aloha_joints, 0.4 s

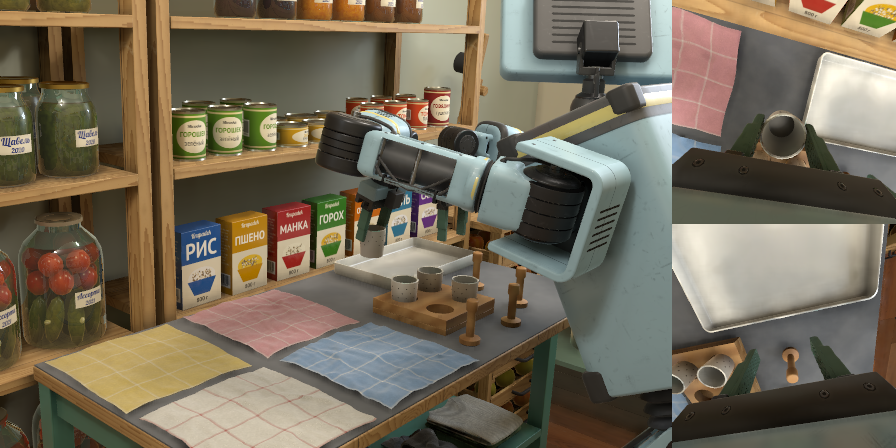R joints 109 37 -77 106 85 -98 66, 491 -160 118, 0 1 -100, 2 -100 -1, 70. L joints 130 20 -101 95 -95 78 -104, 557 55 144, 27 0 -96, 1 -100 0, 54. Torso joints 390. Base. Camera -456 1316 575, 64 -73 -25, -74 -67 3
[2.269, 0.347, -1.767, 1.656, -1.653, 1.361, -1.807, 0.49, 1.902, 0.654, -1.352, 1.851, 1.484, -1.713, 1.155, 0.64, 0.390, 0.000, 0.000, 0.000]

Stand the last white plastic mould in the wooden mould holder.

[2.306, 0.441, -1.763, 2.011, -1.675, 1.399, -1.550, 0.47, 1.903, 0.654, -1.352, 1.852, 1.485, -1.714, 1.156, 0.64, 0.390, 0.000, 0.000, 0.000]
